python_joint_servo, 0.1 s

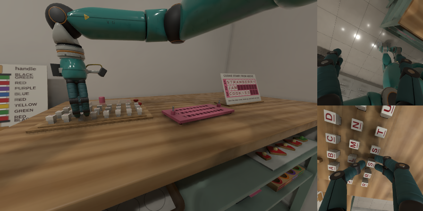R joints 111 54 -78 90 -85 86 69, 552 -126 42, 1 0 -100, -99 16 -1, 20, tips 0 -19 145, 12 18 147, -12 18 147. L joints 44 107 27 124 -49 115 -32, 289 332 258, 0 0 -100, 0 -100 0, 126, tips 0 75 145, 12 -74 147, -12 -74 147. Torso joints 399. Base. Head -46 14. Camera 163 -67 136, 68 -70 -24, -72 -70 0
right.servo_j([1.930, 0.949, -1.363, 1.569, -1.479, 1.503, 1.209])
right.gripper.move(0.020)
right.move_thumb(0.000, -0.019, 0.145)
right.move_index(0.012, 0.018, 0.147)
right.move_middle(-0.012, 0.018, 0.147)
left.servo_j([0.760, 1.865, 0.474, 2.170, -0.847, 1.999, -0.565])
left.gripper.move(0.126)
left.move_thumb(0.000, 0.075, 0.145)
left.move_index(0.012, -0.074, 0.147)
left.move_middle(-0.012, -0.074, 0.147)
torso.move(0.399)
base.move(0.000, 0.000, 0.000)
head.move(-0.800, 0.245)

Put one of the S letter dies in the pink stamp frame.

right.servo_j([1.929, 0.948, -1.364, 1.570, -1.480, 1.501, 1.211])
right.gripper.move(0.013)
right.move_thumb(0.000, -0.015, 0.145)
right.move_index(0.012, 0.014, 0.147)
right.move_middle(-0.012, 0.014, 0.147)
